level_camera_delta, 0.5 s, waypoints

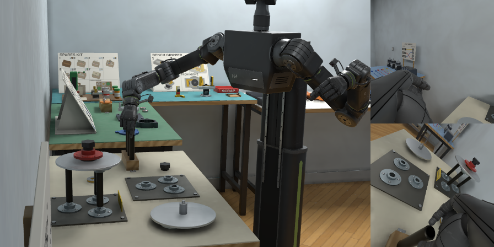R -202 503 2071, 0 100 0, -5 0 -100, 17, tips 13 19 105, 13 61 105, 5 37 63, -8 34 56, -17 33 50. L 409 266 1654, -80 60 0, 22 30 93, 61, tips 13 11 103, 13 -89 104, 5 -37 63, -8 -34 56, -18 -33 50. Base. Camera 649, 0 21 98, 100 -2 0

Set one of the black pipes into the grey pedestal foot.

R500511500500500500483t500509500i499493500m500500500r500500500l500500499 L500500500500500500501t500500500i500500500m500500500r499500500l500500500 B500500500
